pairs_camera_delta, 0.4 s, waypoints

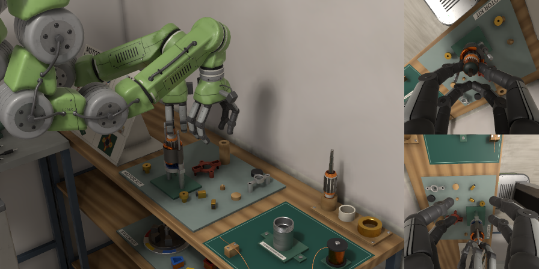R 30 -7 1495, 4 88 46, -80 31 -51, 57, tips 18 -36 146, 18 37 146, -18 37 146, -18 -37 146. L -68 -17 1633, 5 89 46, -1 -46 89, 17, tips 18 15 146, 18 -18 146, -18 -3 145, -18 6 145. Base. Camera 927, -5 -89 -46

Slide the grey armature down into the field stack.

R: position x=+0 y=+0 z=+0 rotation rx=-0.1 ry=+0.0 rz=-0.1 grip=-1 thumb thumb_x=+0 thumb_y=+0 thumb_z=+0 index index_x=+0 index_y=+0 index_z=+0 middle middle_x=+0 middle_y=+1 middle_z=+0 | L: position x=+0 y=-2 z=+4 rotation rx=-0.1 ry=+0.0 rz=+0.0 grip=-14 thumb thumb_x=+0 thumb_y=-31 thumb_z=-18 index index_x=+0 index_y=+45 index_z=-30 middle middle_x=+0 middle_y=+40 middle_z=-33 ring ring_x=+0 ring_y=-39 ring_z=-31 | base forward=+0 left=+0 turn_left=+0.0
